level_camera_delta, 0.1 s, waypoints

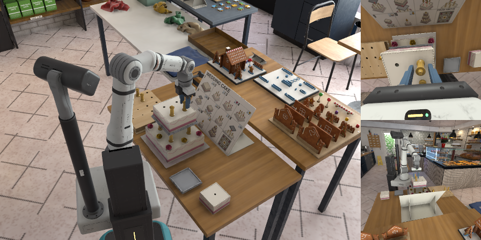R 29 1044 1316, 1 100 1, 55 0 -84, 38. Base. Camera 1330, 0 66 75, 100 -1 0

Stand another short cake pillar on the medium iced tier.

R499477502501500501500 B499500500
